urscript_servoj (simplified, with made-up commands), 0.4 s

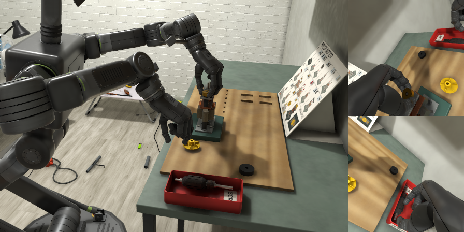R joints 142 66 -121 128 -107 75 -106, 457 -280 135, 0 -1 -100, 98 -20 0, 17, tips 15 24 125, 15 70 125, 6 43 74, -10 40 66, -21 39 59. L joints 105 18 -76 87 78 -74 30, 553 -42 178, 0 0 -100, -76 65 0, 16, tips 19 -30 124, 22 -62 125, 7 -61 125, -10 -43 56, -22 -42 50. Torso joints 192. Base. Camera 452 -1085 601, 0 90 -44, 100 1 2
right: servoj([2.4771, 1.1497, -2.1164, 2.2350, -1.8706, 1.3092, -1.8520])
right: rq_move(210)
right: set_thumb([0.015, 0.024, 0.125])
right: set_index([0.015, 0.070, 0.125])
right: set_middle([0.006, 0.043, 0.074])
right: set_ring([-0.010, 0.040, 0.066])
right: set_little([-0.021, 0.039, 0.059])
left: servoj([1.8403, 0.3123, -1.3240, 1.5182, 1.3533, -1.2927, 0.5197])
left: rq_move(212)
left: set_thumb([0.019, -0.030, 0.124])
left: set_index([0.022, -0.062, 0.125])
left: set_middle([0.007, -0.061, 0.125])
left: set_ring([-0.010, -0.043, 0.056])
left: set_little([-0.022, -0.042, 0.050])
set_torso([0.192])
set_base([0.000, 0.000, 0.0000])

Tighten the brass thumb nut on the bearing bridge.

right: servoj([2.4762, 1.1487, -2.1167, 2.2339, -1.8708, 1.3086, -1.8522])
right: set_thumb([0.015, 0.024, 0.124])
right: set_little([-0.021, 0.040, 0.059])
left: servoj([1.8395, 0.3117, -1.3232, 1.5149, 1.3556, -1.2908, 0.5128])
left: rq_move(209)
left: set_thumb([0.020, -0.029, 0.124])
left: set_index([0.022, -0.064, 0.125])
left: set_middle([0.007, -0.062, 0.125])
left: set_ring([-0.010, -0.042, 0.056])
left: set_little([-0.021, -0.042, 0.050])
set_base([0.000, 0.000, -0.0003])
